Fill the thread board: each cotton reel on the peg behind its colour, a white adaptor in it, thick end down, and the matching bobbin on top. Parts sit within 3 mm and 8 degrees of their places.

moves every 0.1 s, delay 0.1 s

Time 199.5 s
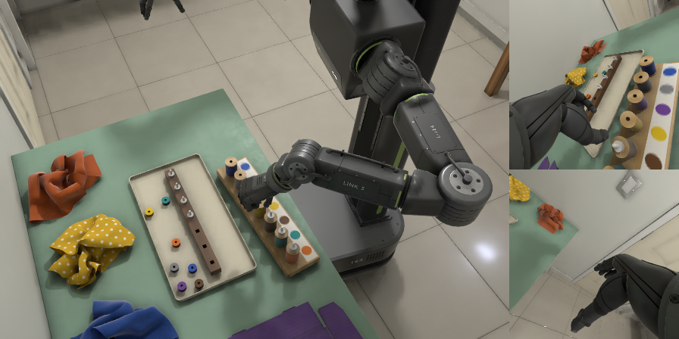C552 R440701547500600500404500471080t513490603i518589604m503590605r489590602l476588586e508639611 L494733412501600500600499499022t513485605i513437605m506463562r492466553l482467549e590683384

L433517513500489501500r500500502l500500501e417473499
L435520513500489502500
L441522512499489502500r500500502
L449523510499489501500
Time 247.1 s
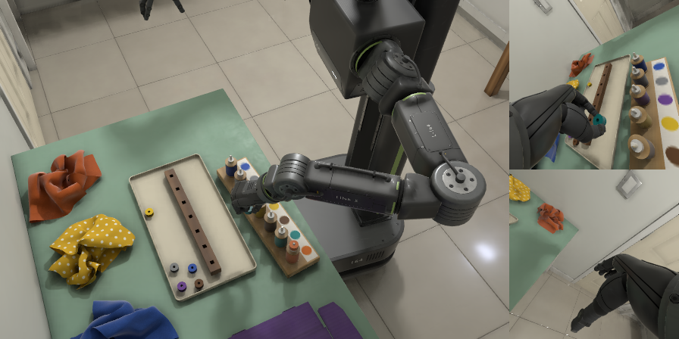C552 R440701547500600500404500471080t513490603i518589604m503590605r489590602l476588586e508639611 L503731406499600500596501470007t513475604i513448605m506462553r492465548l482466543e602687387

L539500483500494499500
L529505488500495499500
L518507493500496499500
L509507496500498499500
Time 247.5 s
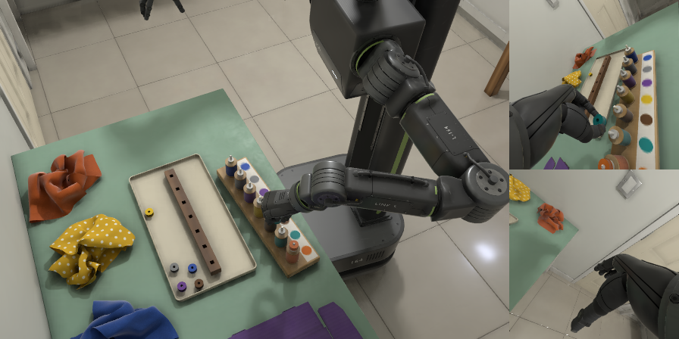C552 R440701547500600500404500471080t513490603i518589604m503590605r489590602l476588586e508639611 L517732400499600500597501477007t513475604i513448605m506462553r491465547l482465542e613694393

hold
hold
L501500501
hold
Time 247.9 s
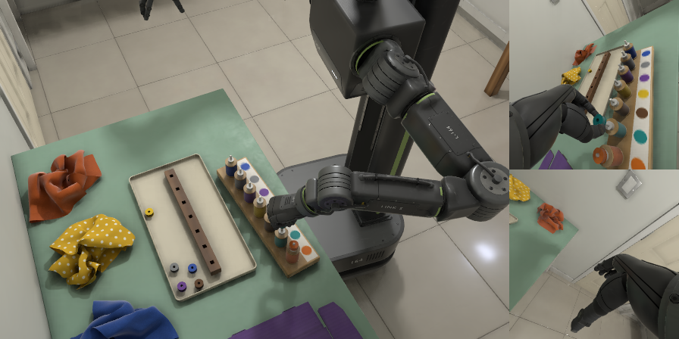C552 R440701547500600500404500471080t513490603i518589604m503590605r489590602l476588586e508639611 L517733400500600500598500478007t513475604i513448605m506462553r491465547l482465542e614694393

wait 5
L501501500
L501503500
L501505500
L500506500
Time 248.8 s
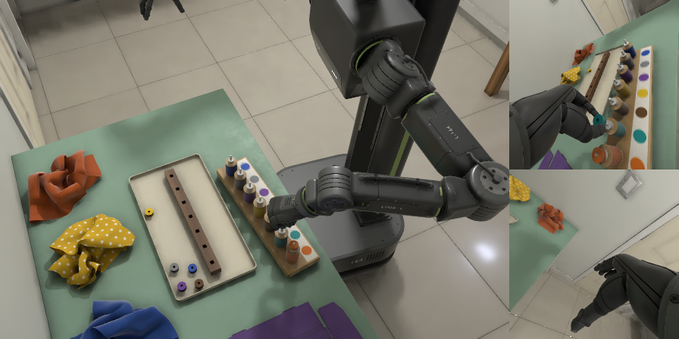C552 R440701547500600500404500471080t513490603i518589604m503590605r489590602l476588586e508639611 L518734399500600500598500478007t513475604i513448605m506462553r491465547l482465542e614694393

L500506500
L501506501
L501506501
L501507501
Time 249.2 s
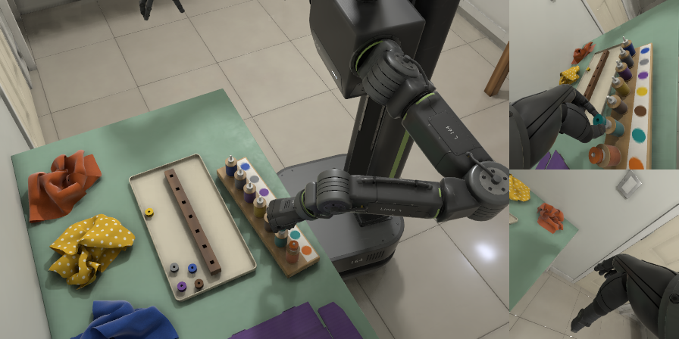C552 R440701547500600500404500471080t513490603i518589604m503590605r489590602l476588586e508639611 L518737399500600500598500478007t513475604i513448605m506462553r491465547l482465542e614694393

L501507501
L501507501
L501505500
hold
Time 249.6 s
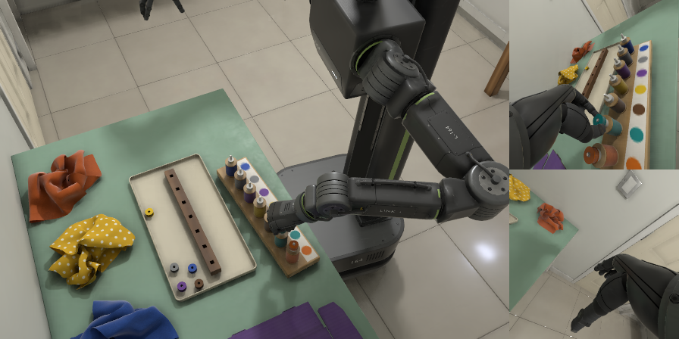C552 R440701547500600500404500471080t513490603i518589604m503590605r489590602l476588586e508639611 L518739399500600500598500478007t513475604i513448605m506462553r491465547l482465542e614694393

hold
hold
L501500501500501500500t500490497i502510497
L500500501500503500500t500497499i500503499
L500500501500503500500t500501500i500499500
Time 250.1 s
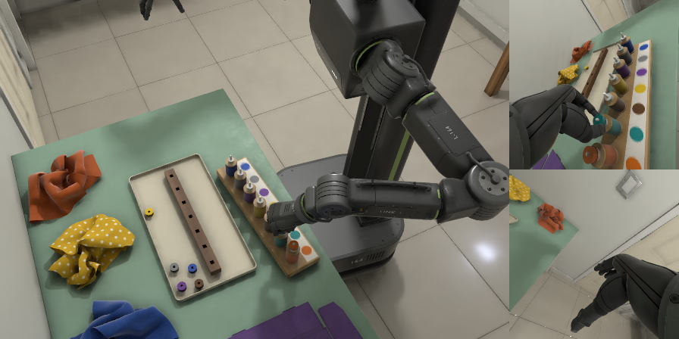C552 R440701547500600500404500471080t513490603i518589604m503590605r489590602l476588586e508639611 L518739399500600500597500477008t513475604i513448605m506462553r491465547l482465542e614694393

L500499500500503500500t500501500i500499500
L501499500500503500500t500502500i500498500
L501498500500504500500t500502500i500498500
L501493501t500507500i500492500m500500502r500500501l500500501
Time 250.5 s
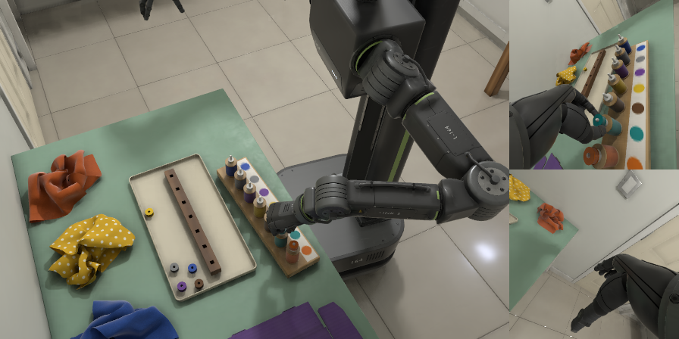C552 R440701547500600500404500471080t513490603i518589604m503590605r489590602l476588586e508639611 L517739399500600500596500474011t513478604i513446605m506462553r491465547l482465542e613693393

L499486502i500492500m500502503r500500503l500501503
L492481508500504500500i500493500m500500505r500501503l501502505
L482480515500508500500m500500505r500501506l500501503
L466485524500511500500m500500505
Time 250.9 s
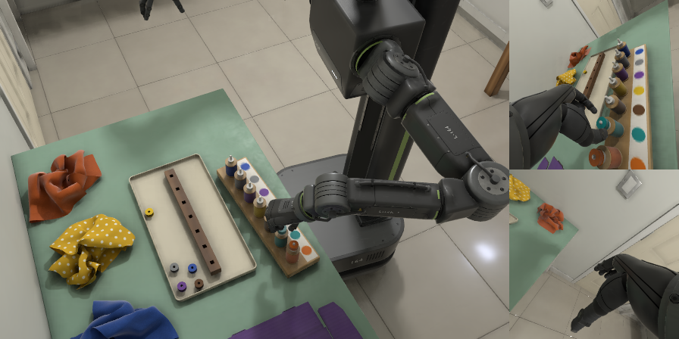C552 R440701547500600500404500471080t513490603i518589604m503590605r489590602l476588586e508638611 L515734401500600500595500468021t513484604i513437605m506463558r491466551l482467547e610692391

L454492532500512500500m500501504r500500503l501501502
L445499535500512500500r500500502l501501503
L441504534500512501500
L438507531500512501500m500500501e421468492
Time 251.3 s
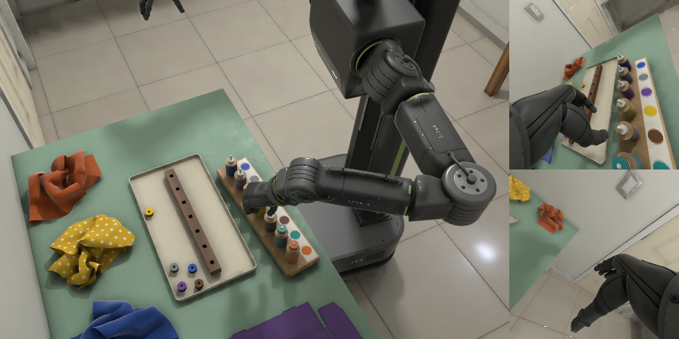C552 R440701547500600500404500471080t513490603i518589604m503590605r489590602l476588586e508638611 L500732410501600500590499457021t513484604i513437605m506464562r491466554l482467549e589682384

L437510528500512501500r500500501l500500501e421472499
L436511524500512501500e419479507
L435513520500512501500e423489513
L434515515500512502500e426500518
